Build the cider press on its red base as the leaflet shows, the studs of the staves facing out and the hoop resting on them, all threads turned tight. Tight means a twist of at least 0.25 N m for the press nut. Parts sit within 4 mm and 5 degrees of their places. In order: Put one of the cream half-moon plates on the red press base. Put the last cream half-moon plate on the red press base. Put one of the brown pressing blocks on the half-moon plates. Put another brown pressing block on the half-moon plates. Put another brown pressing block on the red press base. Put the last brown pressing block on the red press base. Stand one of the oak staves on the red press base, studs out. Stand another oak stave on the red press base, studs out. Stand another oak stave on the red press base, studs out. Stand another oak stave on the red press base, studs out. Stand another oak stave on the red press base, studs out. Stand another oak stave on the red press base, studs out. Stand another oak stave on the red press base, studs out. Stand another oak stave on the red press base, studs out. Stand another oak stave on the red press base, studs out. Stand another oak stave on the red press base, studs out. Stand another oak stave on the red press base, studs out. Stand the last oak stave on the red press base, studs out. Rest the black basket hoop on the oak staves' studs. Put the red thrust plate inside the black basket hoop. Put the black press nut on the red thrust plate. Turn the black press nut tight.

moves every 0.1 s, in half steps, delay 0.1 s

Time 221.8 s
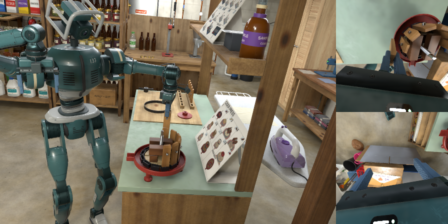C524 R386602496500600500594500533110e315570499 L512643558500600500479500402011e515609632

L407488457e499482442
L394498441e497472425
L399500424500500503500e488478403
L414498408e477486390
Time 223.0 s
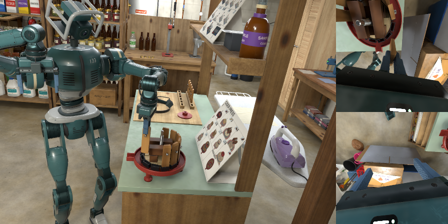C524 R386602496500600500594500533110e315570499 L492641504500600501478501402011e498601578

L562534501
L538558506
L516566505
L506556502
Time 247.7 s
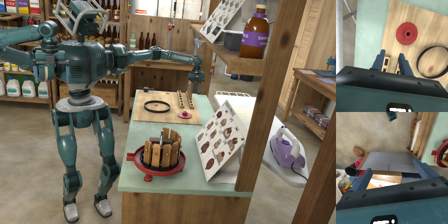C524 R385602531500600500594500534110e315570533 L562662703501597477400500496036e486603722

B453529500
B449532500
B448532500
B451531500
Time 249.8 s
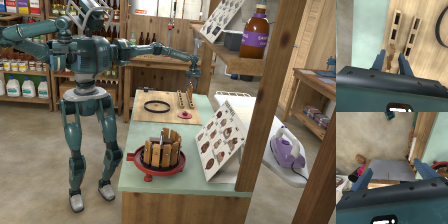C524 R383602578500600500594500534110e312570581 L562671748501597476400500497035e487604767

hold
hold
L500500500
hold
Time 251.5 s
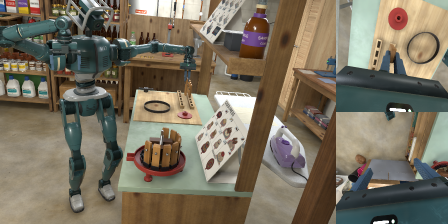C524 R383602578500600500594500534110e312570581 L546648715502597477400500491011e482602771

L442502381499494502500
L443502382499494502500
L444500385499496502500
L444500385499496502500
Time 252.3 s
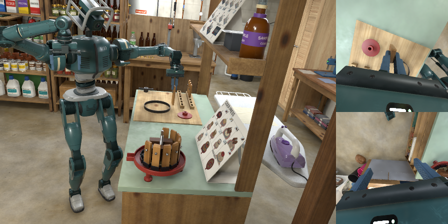C524 R383602578500600500594500534110e313570581 L522648665504597477401500483011e500603751

L444500385
L445498384498496499500
L444500385500494500500
L444500385500494500500
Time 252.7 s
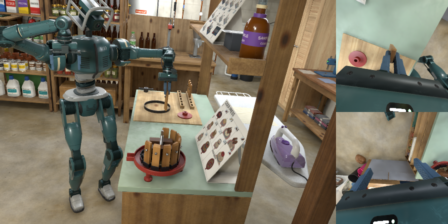C524 R383602578500600500594500534110e313570581 L510648640505597477402500480011e510604729

L445500386499494502500
L445500386497494500500
L445500384498494499500
L445500384e474492378
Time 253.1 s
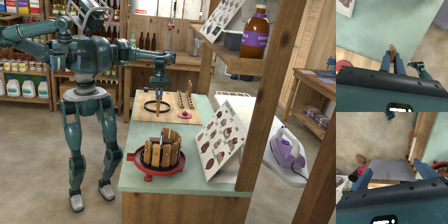C524 R383602578500600500594501534110e313570581 L499648616506597477403500475011e511605702

L445500386500496500500e465490384
L451498393499494502500
L461498416
L473500442498498499500
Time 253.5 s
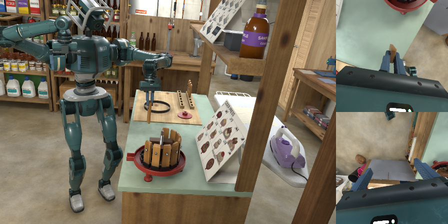C524 R383602578500600500594500534110e312570581 L487648592506597478404500471011e504604676

L487500470
hold
hold
hold
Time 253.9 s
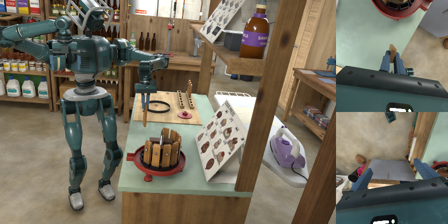C524 R383602578500600500594500534110e312570581 L483648584507597477405500470011e500603669

hold
B501499500
B508495500
B520488500
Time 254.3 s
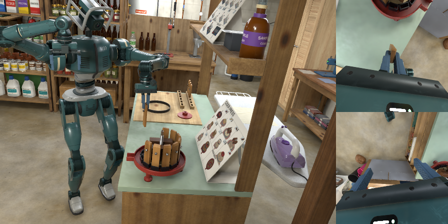C524 R383602577500600500594500534110e312570580 L483648583507597477404500470011e500603669

B533480500
B542474501
B547470501
B547470501
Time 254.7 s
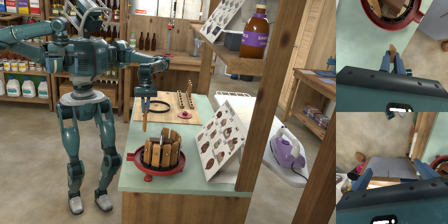C524 R384602560500600500594500534110e313570566 L484648566507597477405500470011e501604655

B542474500
B533480500
B519488500
hold
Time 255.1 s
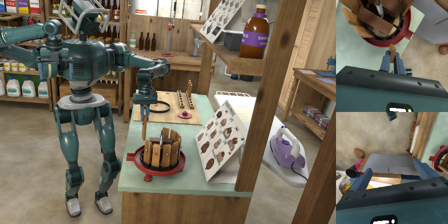C524 R385602540500600500594500534110e314570545 L485648546507597478405500470011e502603633

hold
hold
hold
hold
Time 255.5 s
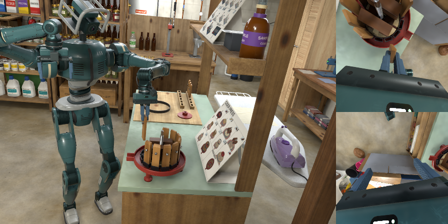C524 R385601541500600500594500534110e314570543 L485648547507597477405500470011e502603632

hold
hold
L501500476
L501500446
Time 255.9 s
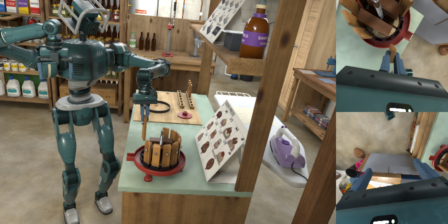C524 R385602540500600500594500534110e314570543 L485648546507597477405500470011e502603632

L503500417
L503500400
L502506404
L501514418497500498500
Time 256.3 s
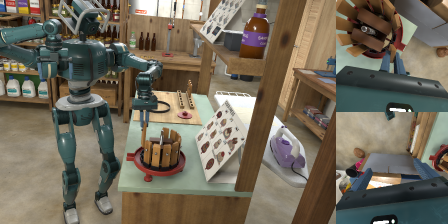C524 R385602540500600500594501534110e314570543 L486648528506597478404499470011e491603618

L503526450
L502536477
L503530492
hold
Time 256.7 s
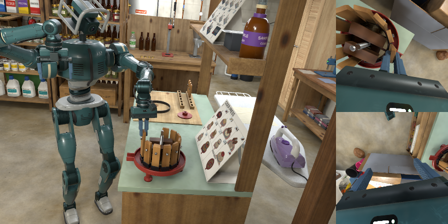C524 R385602540500600500594500534110e314570543 L486654519507597477404500470011e478604607

hold
hold
hold
L502502501
L504506505
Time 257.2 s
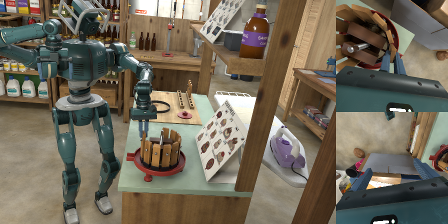C524 R385602540500600500594500534110e314570543 L486655519507597477404500470011e477605607

L504510505500498500500
L502512501
L500512500
L500510500
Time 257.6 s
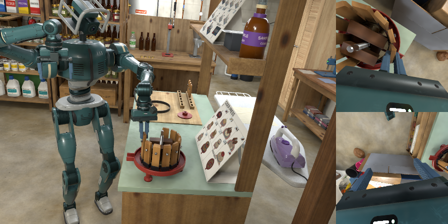C524 R385602540500600500594500534110e314570543 L487657520507597477405500470011e479606608

L500510500
L500512500
L500512500
L500512500
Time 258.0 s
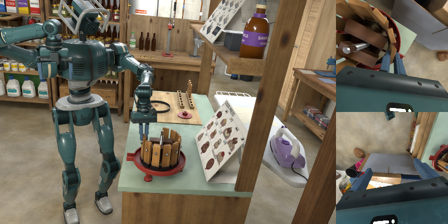C524 R385602540500600500594500534110e314570543 L487659520507597477405500470011e479607608

L500512500
L500512500
L500508500
hold
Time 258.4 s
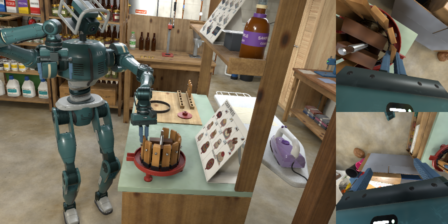C524 R385602540500600500594500534110e314570543 L487661520507597477405500470011e478608608

hold
L500504500503500500513
hold
L498502499500500500500
hold
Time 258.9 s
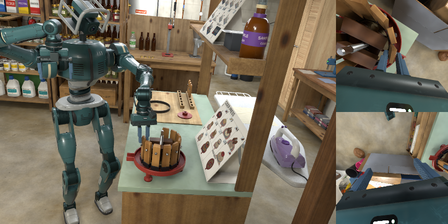C524 R385602540500600500594500534110e314570543 L486662520508597478405501470024e477608607

L502490501
L500466500
L502448504
L507450518500502500500
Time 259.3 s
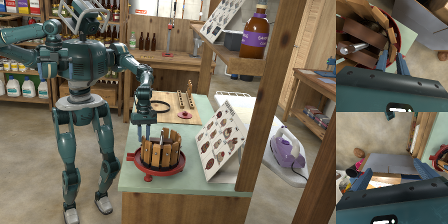C524 R385602540500600500594500534110e314570543 L487659520508597477405500469024e478607608

L517464538
L529484567497502500500
L540496590497504500503
L545500609497506500500
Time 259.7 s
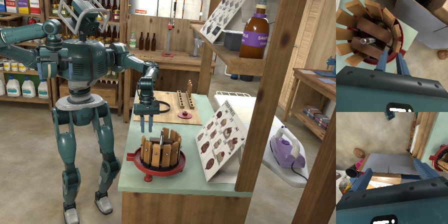C524 R385602540500600500594500534110e314570543 L490651527508597476404501471024e489604616

L548500619497506500500
L552500624497504500500
L553502625497504500500
L553502622497506500500
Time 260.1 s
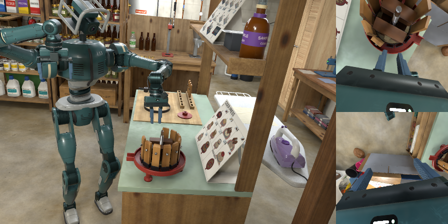C524 R385602540500600500594500534110e314570543 L500651552508596473403500474027e507606642

L553500622497506500500
L552500624497506500500
L553500625498506499503
L555500624497506498500
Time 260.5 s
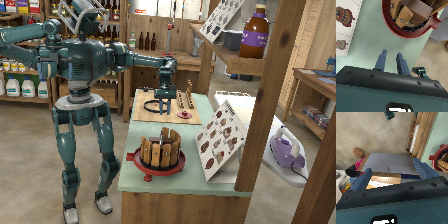C524 R385602540500600500594500534110e314570543 L511651578507595470402500478027e513607670

L553500622496506499500
L555500624497504500500
L553500622497504500500
L553500622496506499500
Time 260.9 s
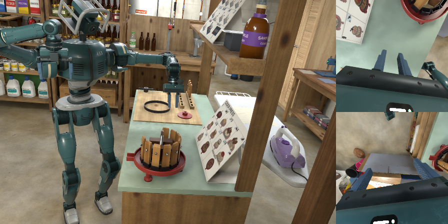C524 R385602540500600500594500534110e314570543 L522651604506594467402500482030e509606698

L553500622497506498503
L555498624498504499500
L554498621497504500500e446488575
L554498621496504499500e447494563
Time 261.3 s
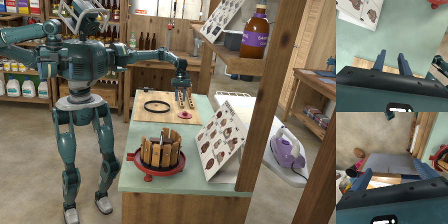C524 R385602540500600500594500534110e314570543 L533651631505593464401500486033e498602719

L553500622496506499500e450494553
L552500624498506499500e460496540
L553500622498506499500e467502530
L554500621496504499500
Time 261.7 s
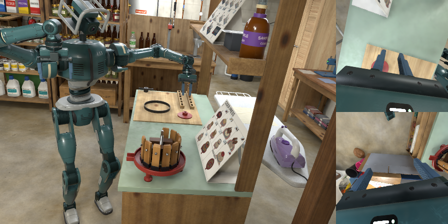C524 R385602540500600500594500534110e314570543 L545651657504592461401500490033e487601731

L553500622496504499503
L553500622498506499500
L551502618498506499500
L543518600498504499500
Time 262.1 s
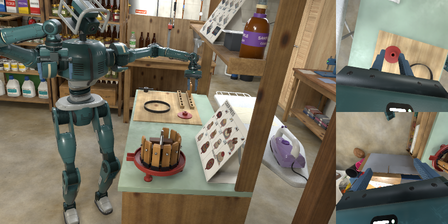C524 R385602540500600500594500534110e314570543 L556651683503591458400500493036e484601734

L532538574498502499500
L519550542
L508554519
L504536505
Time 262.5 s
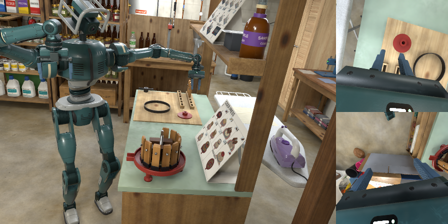C524 R385602540500600500594500534110e314570543 L562657700502590456400500495036e486602732

L502514501
hold
hold
B498502500
B491506500
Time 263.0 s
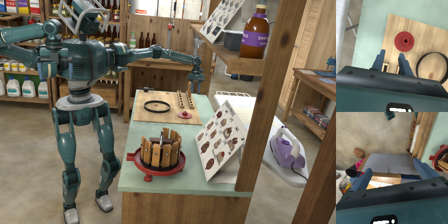C524 R385602540500600500594500534110e314570543 L563662700502590456400500495036e487603731

B480512500
B469519500
B460526500
B454530500
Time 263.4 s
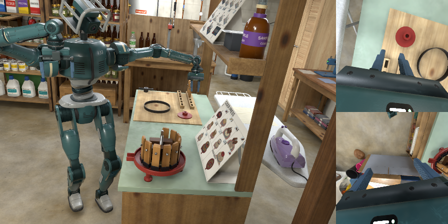C524 R385602549500600500594500534110e314570552 L562662709502590457400500495036e487602740

B449533500
B447534500
B447534500
B449532500
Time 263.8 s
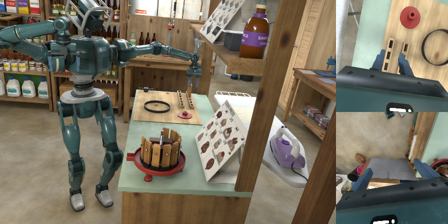C524 R384602574500600500594500534110e313570577 L562662734502590457400500495036e486602765

L500500497500502500500 B454529500
B461525499
L500500497500500500500 B470520499
B480513500
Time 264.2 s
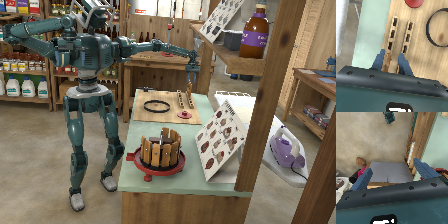C524 R383601598500600500594500534110e312570601 L561662758502590456400500496036e485602789

B491506501
hold
hold
hold
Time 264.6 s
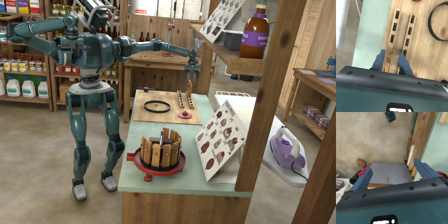C524 R383602605500600500594500534110e312570607 L560662765502590456400500496036e485603795

hold
hold
hold
L501510488500502500500
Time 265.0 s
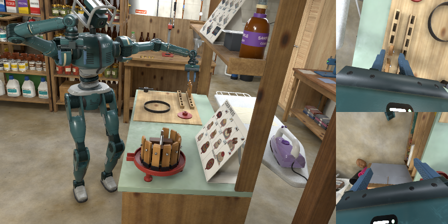C524 R383602604500600500594500534110e312570607 L561662764502590456400500496036e485603795

L503520482
L502534487
L501542496
L500542500
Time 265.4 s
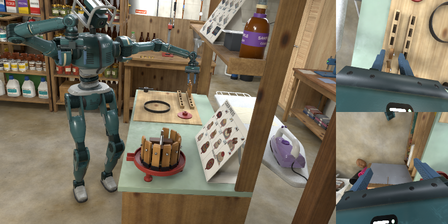C524 R383602604500600500594500534110e312570607 L561666762501590456400500497036e486603794

L500536500500500500464
L500520500
L500506500
hold
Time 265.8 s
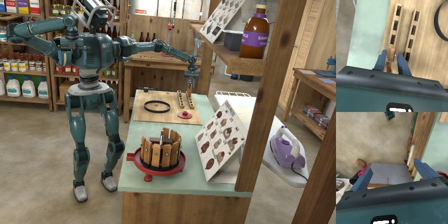C524 R383602604500600500594500534110e312570607 L561673762501590456400500497025e487604793

hold
hold
L500496500
L500474500
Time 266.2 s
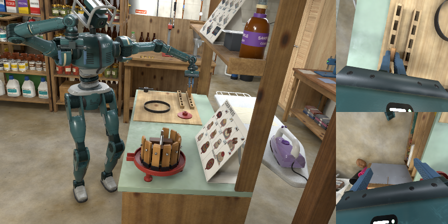C524 R383602604500600500594500534110e312570607 L561673762501590456400500497011e487604793

L500444497
L496412489
L490396477500502500500e485492514
L479410452e486496512
